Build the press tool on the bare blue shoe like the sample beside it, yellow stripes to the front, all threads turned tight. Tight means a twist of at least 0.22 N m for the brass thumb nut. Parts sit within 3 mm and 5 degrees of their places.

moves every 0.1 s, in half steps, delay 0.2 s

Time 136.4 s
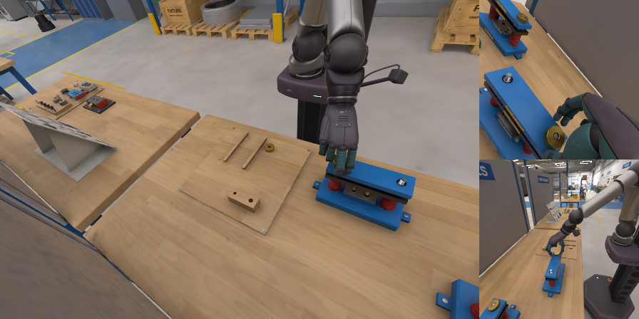C547 R544610339499600500478500402046t515516624i524577625m506577625r490540566l479539560e558512442

R513498479498496500500t501506500
R513498477498496500500t502511500
R505496474498496500500t503514500
R495498473498496500500t502517499
R485498476498496500500t500519499
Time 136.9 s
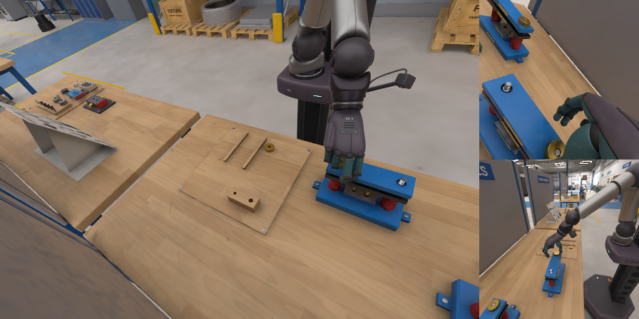C547 R546610334500600501480501402057t515505624i524577625m506577625r490540566l479539560e558514438

R476496481498494500500t496519498
R471498492t493513498
R468496500498494500500t490508499
R473498511t490501500
R478498517500494500500t492495501
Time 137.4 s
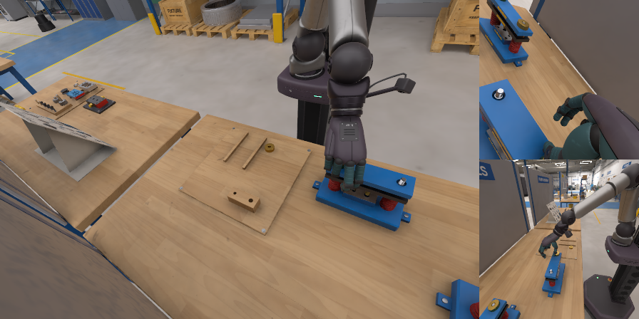C547 R543610329500600500483500401035t520527623i524577625m506577625r490540566l479539560e556515434

R489500523t496493501
R495500528500494502500t498490501
R505500529t500489501
R511500527500496500500t502486502
R519500522500496500500t505486502
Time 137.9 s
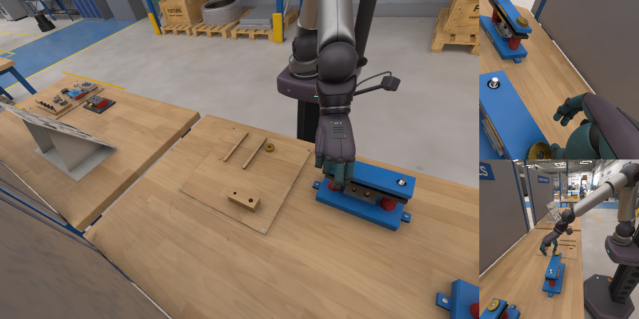C547 R539609332500600500487500401035t509527622i524577625m506577625r490540566l479539560e552514436

R526500515500494498500t508487502
R532498506t510492501
R531498498500496500500t511497501
R526498489500496500500t510502500
R518498482500496500500t508507500
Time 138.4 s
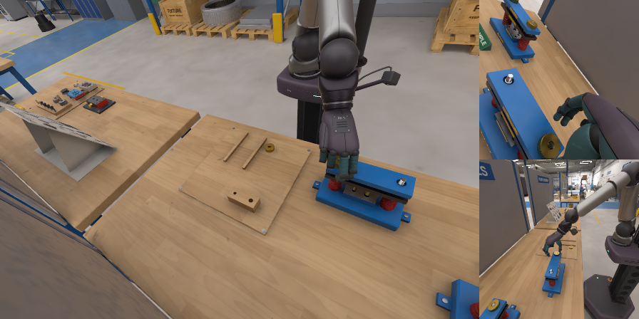C547 R543610336500600500490500400055t511507624i524577625m506577625r490540566l479539560e552513439

R509498479498496500500t504509500
R501498478498496500500t501510500
R492496479498496500500t498512500
R487496478500496500500t497514500
R492496469t495516499
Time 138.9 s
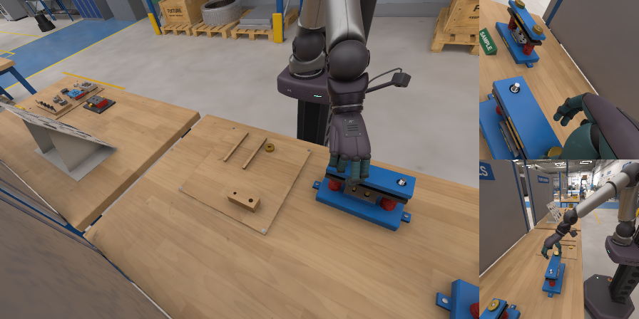C547 R547610332500600500494500400056t522506624i524577625m506577625r490540566l479539560e553514436

R502498466t493513499
R519498490t491510499
R535500526t494501500
R529496560t497495500
R507496573t499493501
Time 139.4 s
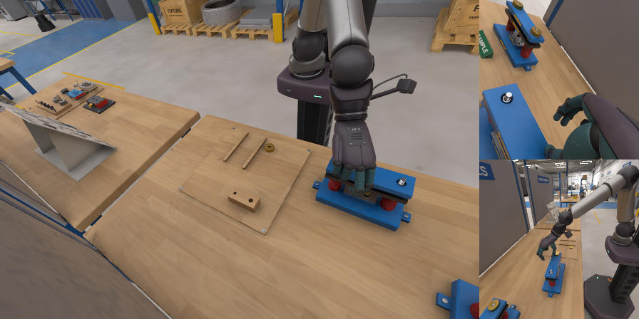C547 R548610327500600501495501400039t517524624i524577625m506577625r490540566l479539560e552516432

R472498565
R452500551
R456500531
hold
hold
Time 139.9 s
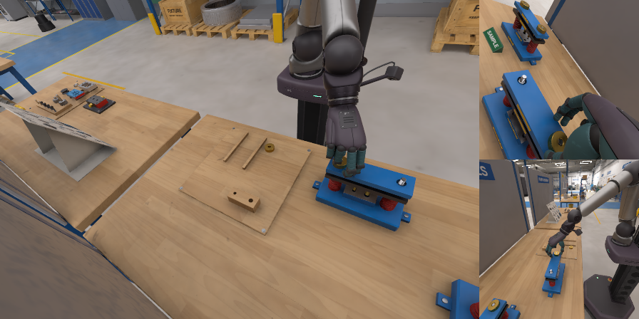C547 R546610339500600500495500400046t515516625i524577625m506577625r490540566l479539560e552512442

hold
hold
Rt500506500i500495500m500496501
hold
Rt500506500i500495500m500495500
Rt500505500i500495500m500494500
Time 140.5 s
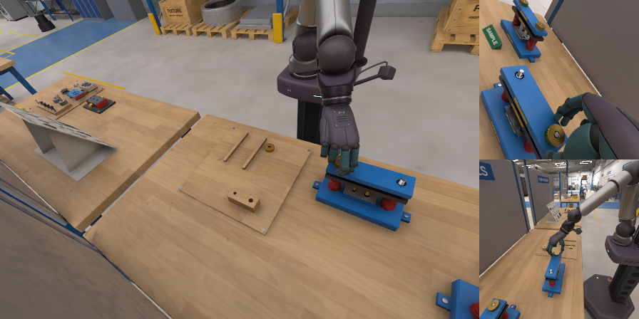C547 R544610340500600500495500400043t515518625i524576625m506576625r490540566l479539560e550511443

Rt500505500i500495500m500494500
Rt500505500i500495500m500495500
Rt500500499i500495500m500499500
Rt501509498i499497499m500496498l500500499
Rt502522493i498491497m499490496r500500497l500500498
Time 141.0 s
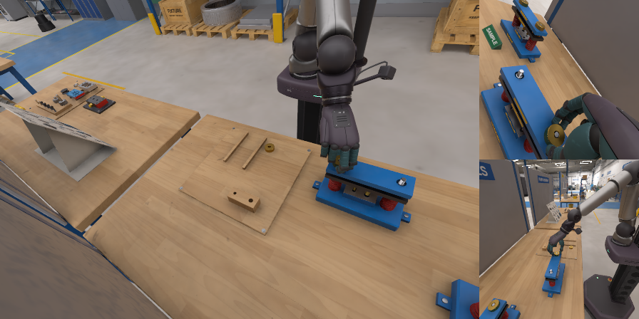C547 R544610340500600500495500400029t515524625i524568626m506568626r490540566l479539560e550511443

Rt504534487i498485495m499484493l501500497
R500496502498502500500t504535486i498483495m499483493r500500497
R500496502500518500500r500500497l501501497
R500498502500538500500r500500497e563504497
R500498502500560500500r500500497l500500498
R498498502500572500500r500501497l500500498
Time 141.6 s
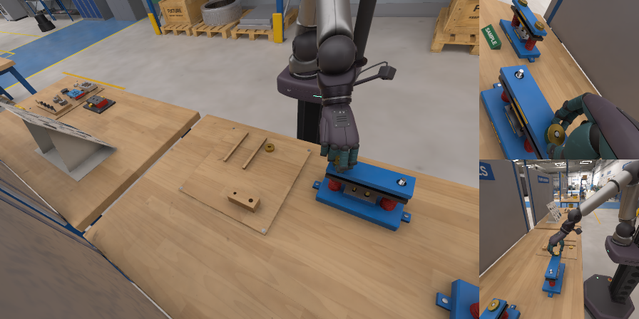C547 R544610340500600500493500400025t515527624i524567625m505567625r490540562l479539556e551511443

R496498503500582500500
R494498503500594502500t513534487r500501498l500501498
R494496503500604502500
R493496505500612502500t517534486m499481492r500501498l500501498
R500496504500614502500t518534486i496485494m500484493
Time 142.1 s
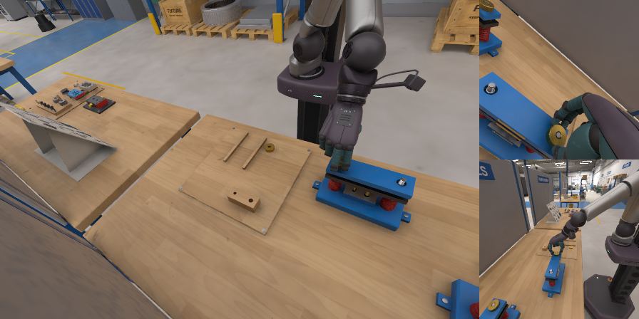C547 R545610340501600500445501417023t506528623i525564625m506568625r490540558l479540553e573515441

R500496502500614502500
R504496498500602500500t520533486i496483493m500490495r499501499l500501500
R505496495500568500500
hold
Rt520532486i496481493m500490496r500501500
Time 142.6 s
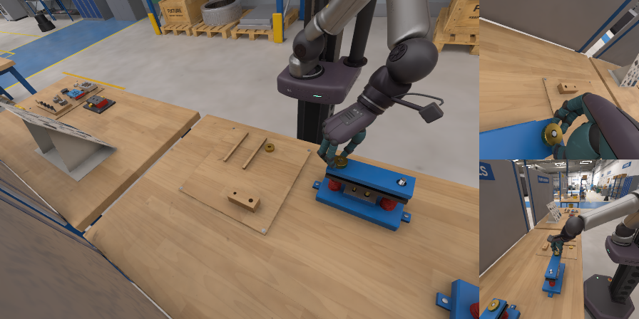C547 R544610341499600500401499483019t507530623i525566625m506562623r490542556l478541551e593530430

R499496494498502498500
hold
R499496494498498498500t514522493i497487496m500493497
R501496494498490498500t504505499i499497499m500498499
R501496494498476498500t500499500i500502500m500502500
R501496494498450498500t501497500i500504500m500504500
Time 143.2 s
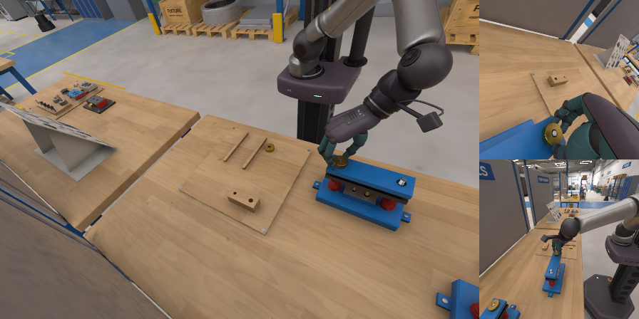C547 R544610342499600500400499497019t507530623i525567625m506562624r490543556l478542551e595534427

R500496496500428498500t502492500i500506500m500506500r500499501l500500501
R500498498500416498500t507489500i499509500m501510500r500498503l501498503
R500500502500424500500t508491501i499503500m501511501r500497504l501497504
R500500504498450500500t506497501m500505501r500499506l500499504
R500498504498476500500m500500501l500500503
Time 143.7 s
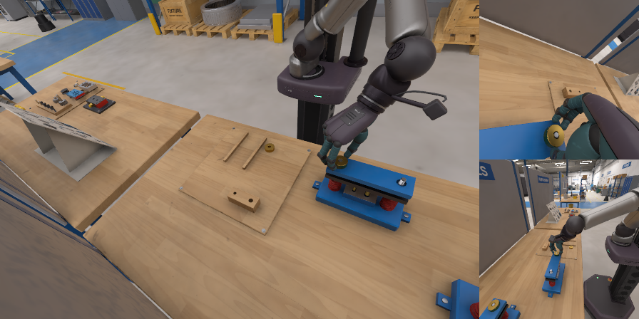C547 R544609340500600500408500461036t509521623i525574625m506571624r490541558l478541552e590526434

Ri499500500r500500502l500500503
R500498502r500500502
Rt500501500r500500502
Rt500505500i500496500m500495500r500500502l501500502
hold
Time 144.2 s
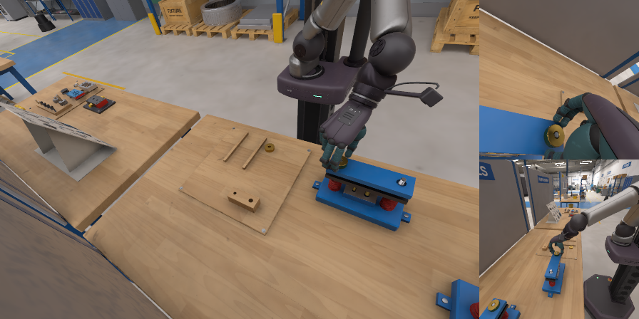C547 R544609340500600500419500442042t515518624i524575625m506575625r490540564l478540558e585521438

Rt500504500i500496500m500495500r500500501
Rt500504500i500496500m500495500
Ri500496500m500495500
Rt500504500i500496500m500495500
Rt500502500i500499500m500498499
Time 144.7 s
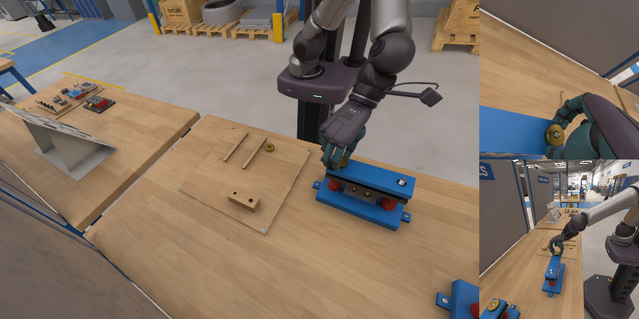C547 R544610340500600500419500442031t515523624i524570625m506569625r490540566l479539560e585521438

Rt502516496i499494498m500492497r500500498l500500498
Rt503529490i498487496m499486494r500500497
Rt504534487i498484495m499483493r500500497l501500497
R500498502500506500500r500500497
R498498502500524500500t505533487i498483495m499482492r500500497l501501498
R498498502500544500500r500500497l500500498
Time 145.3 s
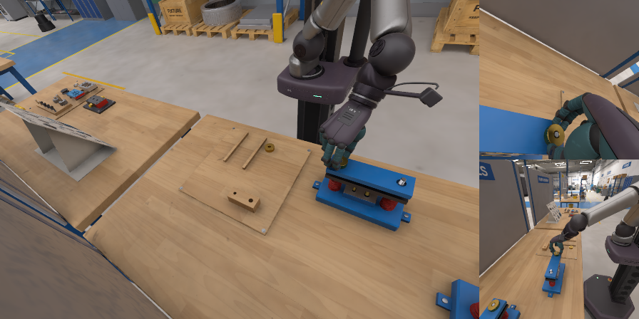C547 R544610340500600500419500442025t514526624i524567625m506567625r490540563l479540557e585521438

R498498502500560500500r500500497l500500498
R500498504500570500500
R498498504500574500500t510534487r500501497l500501498
R498498504500570500500
R498498504502548500500
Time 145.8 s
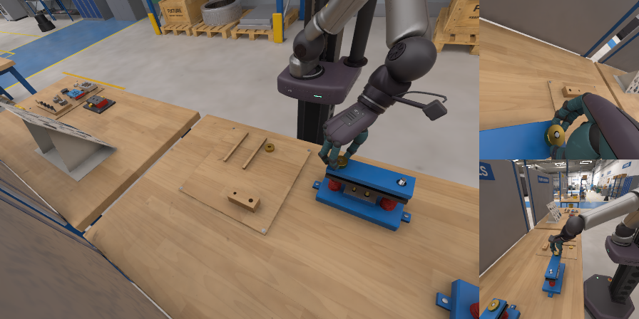C547 R544610340500600499403500475024t509527624i525566625m505566625r490540559l479540554e591527432

Rt513534486r500501499l500501498
hold
Rt516534486r500501499
hold
Rt511523493i497491497m500488495
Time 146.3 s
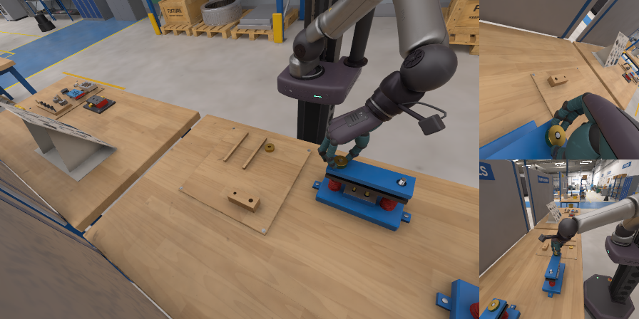C547 R544610340500600500400500500023t508527623i525564625m505567625r490541557l478542551e595534426

Rt502506499i499498499m500497499
Rt499499500i500501500m500501500
Rt499497500i500503500m500503500
Rt500493500i500506500m500506500r500499501l500500501
Rt504489500i500512500m500510500r500498503l500499504
Rt506492500i499509500m501507500r500499506l500499503
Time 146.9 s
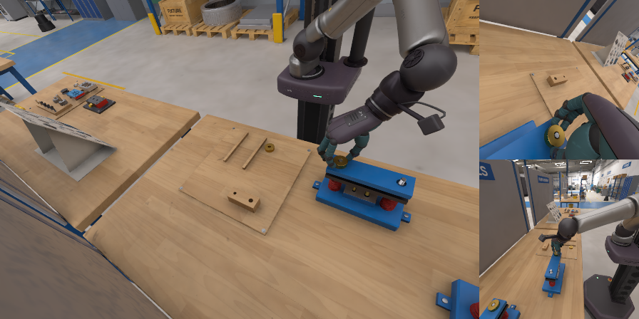C547 R544609340500600500400500501029t508524624i525567625m505568625r490542556l478542551e594534426

Rt505497500i499504500l501498505
Rt503501500r500500503l500500503
Rr500500502l500500502
R500492504r500500502l500500502
R499470506r500500502
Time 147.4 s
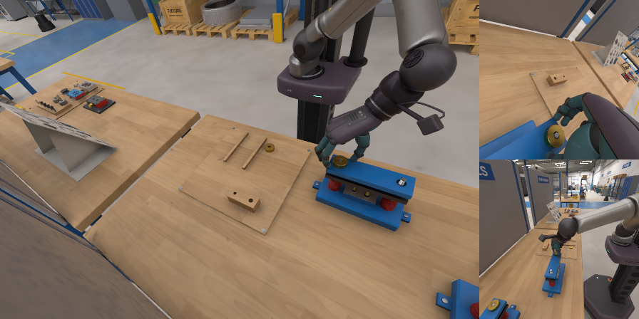C547 R544610340500600500400500501047t514516624i524577625m506577625r490540562l478540557e594534425

R492448513498490500500r500500502
R472438535498468500500r500500502
R450450561500444500500l501499501
R432482580500426500500
R427514588500416500500
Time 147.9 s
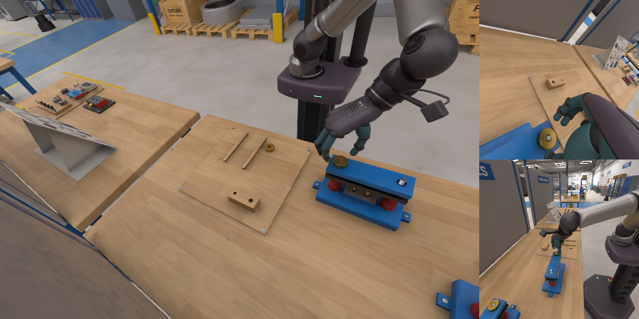C547 R543603342500600500400500495046t514516624i524577625m506577625r490540565l478540558e592530430

R425540592500412500500
R429550590500414500500
R436552581500422500500
R443548572500430500500
R450542561500440500500e419482537
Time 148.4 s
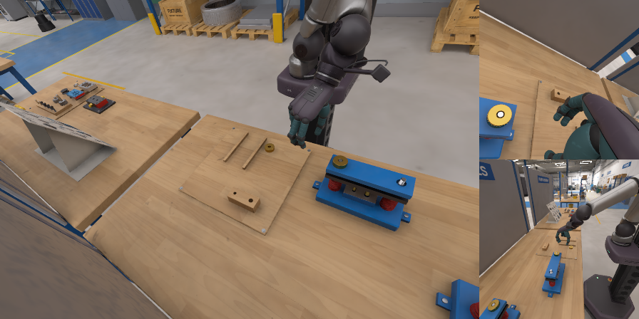C547 R527605360500600500420501439046t514516624i524577625m506577625r490540566l479539559e572511453

R458534551498452500500e439490525
R465526540498462500500e454494517
R470522535498466502500e460496511
R472522533500468502500
R472524535500468502500
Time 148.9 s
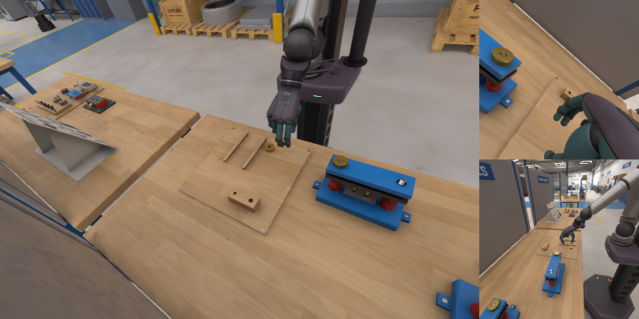C547 R517615372501600500453501412046t514516624i524577625m506577625r490540566l479539559e555507461

R469524537500468500500
R469528539500466500500
R467530538500464500500
R467530538500462500500e462506481
R465532538498460500500
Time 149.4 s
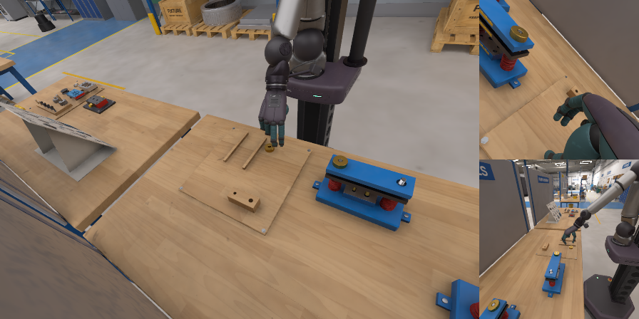C547 R511620379500600501475501403046t514516624i524577625m506577625r490540566l479539559e547507461

R465538538498460500500
R467542536498464500500
R479530526500476500500
hold
hold
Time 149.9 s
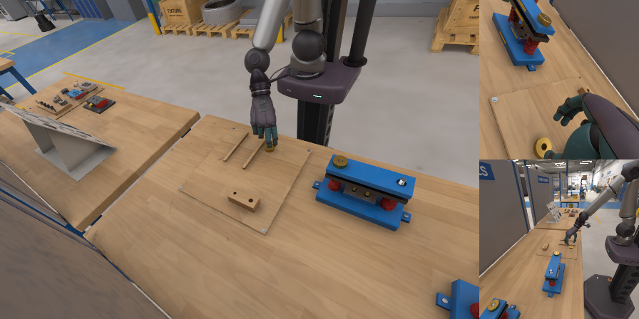C547 R504628387500600500503500400046t514516624i524577625m506577625r490540566l479539559e538509455

hold
R500500502
R500504502
R500518502
R502532502
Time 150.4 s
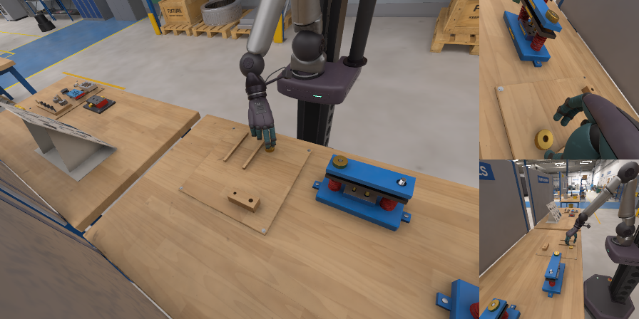C547 R503630389500600500508500400046t514516624i524577625m506577625r490540566l479539559e536509454

R502542502
R500542502
R500534502
R500524504
R500512504
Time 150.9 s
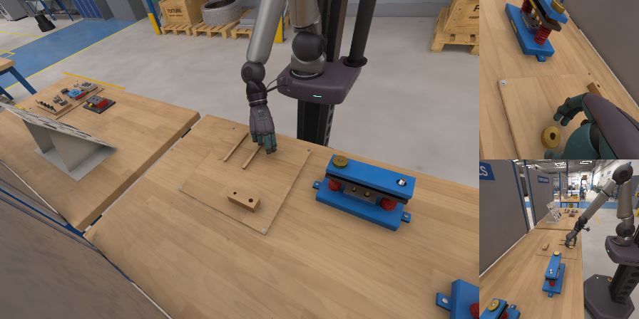C547 R503637388500600500508500400046t514516624i524577625m506577625r490540566l479539559e532511449

hold
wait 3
R502500500
hold
hold
hold
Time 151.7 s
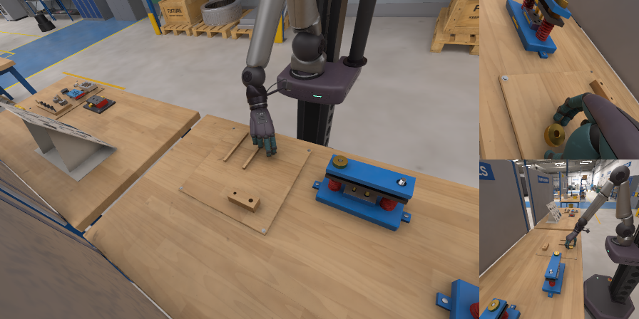C547 R503640389500600500508500400046t514516624i524577625m506577625r490540566l479539559e530512447

Rt501504500i500496500m500495500
hold
Rt501504500i500496500m500495500
Rt500503500i500496500m500495500
Rt500503500i500496500m500495500
Rt500503500i500496500m500495500
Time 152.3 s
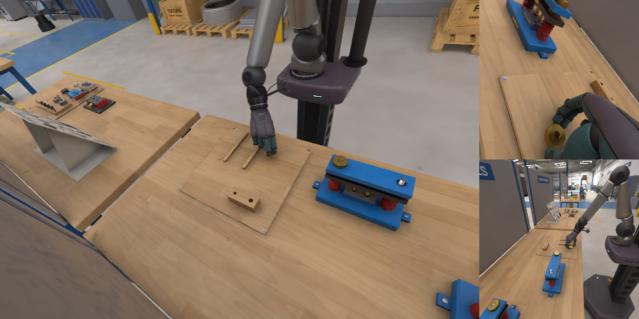C547 R503640388500600500508500400037t515520624i524573625m506572625r490540566l479539559e530513447

Rt500503500i500496500m500495500
Rt500503500i500496500m500501500
Rt500499500i500496500
Rt500501500i499500500m500498499
Rt501508499i499498500m500494499r500500499l500500499
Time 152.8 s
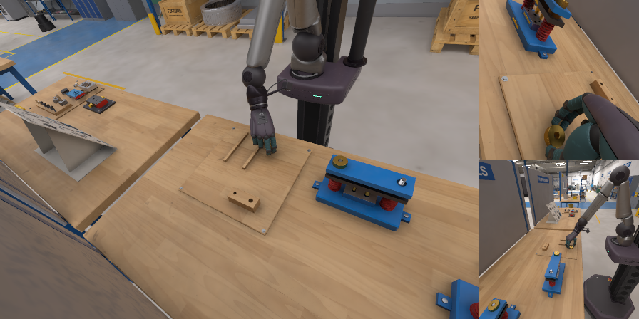C547 R503640388500600500508500400030t515523624i524567625m506568625r490540566l479539559e530512447

Rt501513497i499496499m500493498r500500497l500500497
R502494500t501511498m500495499l501500497
R504476498t501511497m500495498r500500497
R511452493500498500500t500511498i499495499m500494498r500500497l501501498
R529428475498494502500l500500498
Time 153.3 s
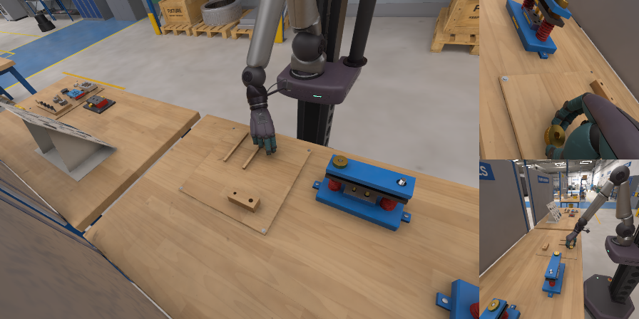C547 R503639388500600500508500400028t515524624i524567625m506567625r491540563l479539557e530512447

R550416456498490500500t500511498r500500497l500500498
R568416436500488500500t501513497i500494498m500493497l500500498
R577420427500486500500t501515496i499493498m500492497r499500497l500501498
R584426421500486500500t501516496l500501498
R586430420500486500500i499494498r500501498
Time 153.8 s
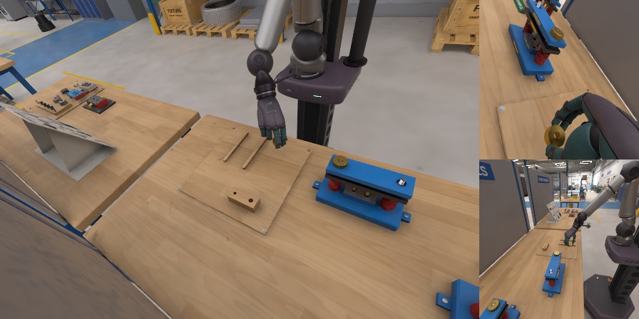C547 R512624380500600500514500401027t515524624i524566625m506566625r491540559l479540553e539509455

R588434418500486500500l500501499
R586436418500486500500
R588436418498486498500r499501499l500501499
R588438418498486498500
R591440416498486498500
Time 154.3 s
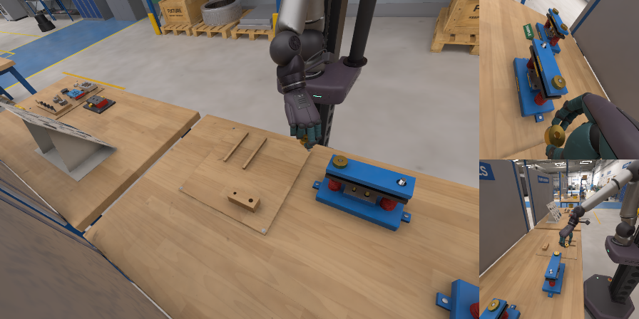C547 R530610362499600500525501403027t515524624i524566625m506566625r490541557l478541551e545508457

R591442416500484500500r500502499
R591446414500484500500
R591452414500484500500
R593462413498484500500e522522434
R595476413498484500500
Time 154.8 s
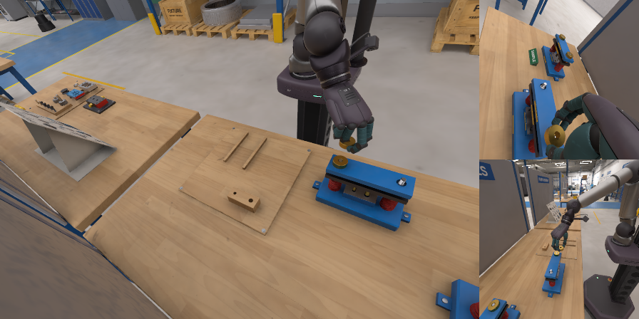C547 R550598343500600500536501407027t515524624i524566625m506566625r490543556l478542551e547509449

R593504416498484500500
R582532425498486500500
R557556448
R530560471
R511542493
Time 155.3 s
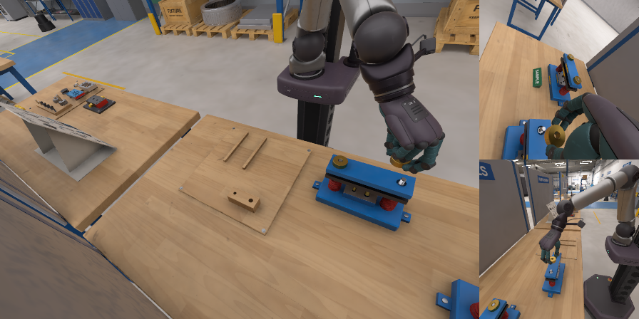C547 R570598325499600500546501411027t515524624i524566625m506566625r490543556l478542551e552516433

R502520500
hold
hold
hold
hold
hold
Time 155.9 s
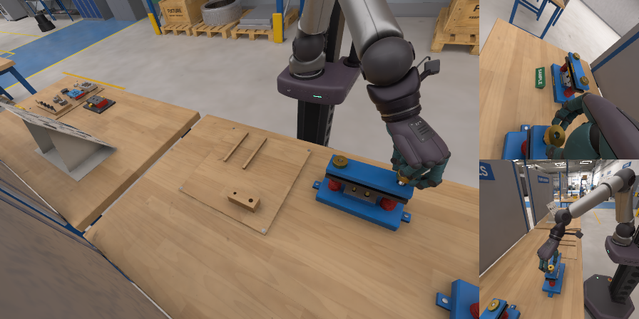C547 R572605322500600500547500412027t515524624i524566625m506566625r490543556l478542551e552519427

hold
hold
R499504506
R499512506
R500520504
R500520502
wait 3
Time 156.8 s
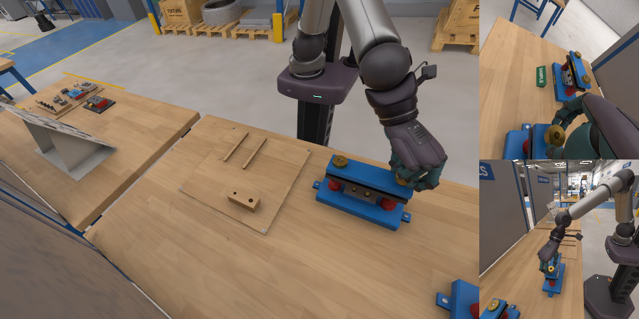C547 R572608322500600499547500412027t515524624i524566625m506566625r490543556l478542551e552519426

R500498504500510498500
R500500504500526498500
R500500504502552500500
R500500504502572500500
R500500504502590500500
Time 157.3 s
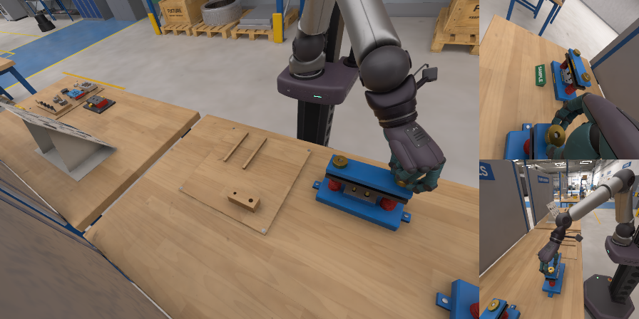C547 R572608322500600500542500409027t515525624i524566625m506567625r490543556l478542551e553519426

R500500504500598500500m499490497e652526524
R500502504500608502500
R500500504500616502500
R500498504500624504500
R500498504500628504500
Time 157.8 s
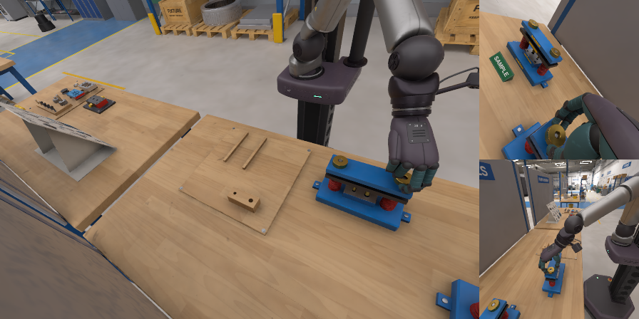C547 R572609322501600501480501402027t514525624i524567625m506567625r490543556l478542551e578522431

R500498504500630502500
R500498504500630502500
R500498504500606500500
R500500504502566502500
hold
